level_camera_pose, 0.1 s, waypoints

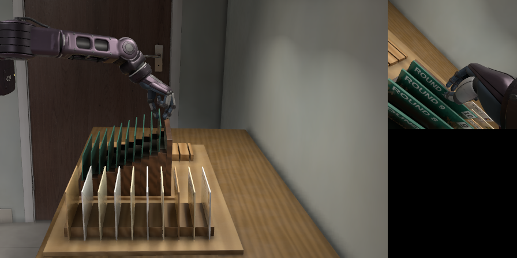R -78 306 1262, 4 100 -2, 99 -4 13, 9, tips 12 28 105, 20 50 106, 5 50 106, -8 35 48, -18 34 44. Base. Camera 521, 1 26 96, 100 -4 0
R480577565504600498599496513009t500500500i500500500m500500500r500500500l500500500 B500500500

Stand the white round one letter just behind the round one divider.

R480570565505600498599496513008t500501500i499500500m500501500r500499505l501500503
